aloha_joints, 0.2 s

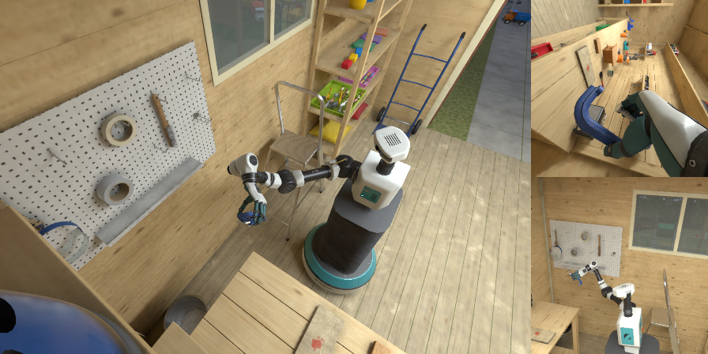R joints 92 37 51 -111 101 72, 636 -361 369, 81 4 -59, -1 100 6, 64, tips 14 2 125, 20 81 125, 4 80 125, -12 86 121, -28 89 109. Torso joints 231. Camera 1028 -17 1239, -53 -36 -77, -57 82 0
[1.609, 0.654, 0.888, -1.941, 1.759, 1.263, 0.66, 0.014, 0.002, 0.125, 0.020, 0.081, 0.125, 0.004, 0.080, 0.125, -0.012, 0.086, 0.121, -0.028, 0.089, 0.109, 0.231]

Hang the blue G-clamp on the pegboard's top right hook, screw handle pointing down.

[1.589, 0.646, 0.865, -1.952, 1.751, 1.245, 0.51, 0.013, 0.045, 0.119, 0.021, 0.061, 0.122, 0.004, 0.071, 0.122, -0.013, 0.080, 0.121, -0.028, 0.087, 0.110, 0.252]
